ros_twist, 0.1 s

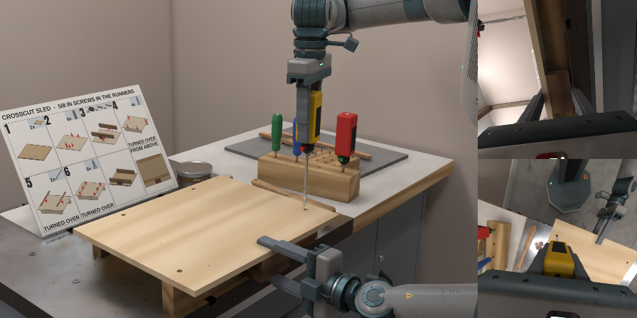R 404 -214 247, -2 1 -100, 31 95 0, 42. L 464 -29 42, 85 -53 0, 0 0 -100, 60. Base. Camera 310 1064 624, 18 -93 -32, -98 -19 1

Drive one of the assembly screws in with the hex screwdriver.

right_twist: {linear: {x: -0.006, y: -0.002, z: -0.020}, angular: {x: 0.00, y: 0.00, z: 0.00}}
right_gripper: {position: 0.032}
left_twist: {linear: {x: 0.000, y: 0.000, z: 0.000}, angular: {x: 0.00, y: 0.00, z: 0.00}}
left_gripper: {position: 0.020}
cmd_vel: {linear: {x: 0.000, y: 0.000}, angular: {z: 0.00}}
